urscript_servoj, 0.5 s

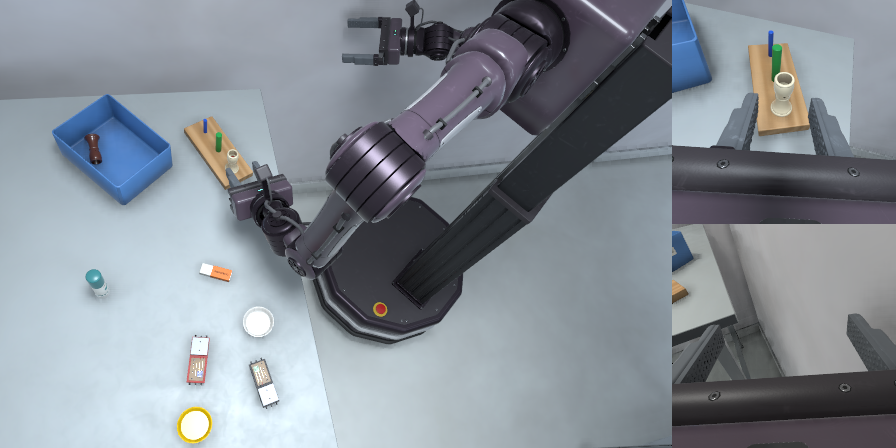R joints 10 42 -77 113 35 -18 -152, 419 9 118, 79 53 -30, 55 -84 -4, 110. L joints -9 97 -76 101 54 18 -105, 336 444 103, 81 -37 -46, -42 -91 0, 44. Torso joints 807. Camera -1 858 1001, 13 -46 -88, -74 -64 22
servoj([0.1775, 0.7313, -1.3357, 1.9794, 0.6131, -0.3095, -2.6527]) # right
rq_move(0) # right
servoj([-0.1489, 1.6915, -1.3324, 1.7610, 0.9511, 0.3135, -1.8288]) # left
rq_move(152) # left
set_torso([0.807])

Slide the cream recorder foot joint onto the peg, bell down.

servoj([0.1780, 0.7315, -1.3356, 1.9801, 0.6121, -0.3108, -2.6525]) # right
servoj([-0.1597, 1.8008, -1.3380, 1.8451, 0.9036, 0.2969, -1.8195]) # left
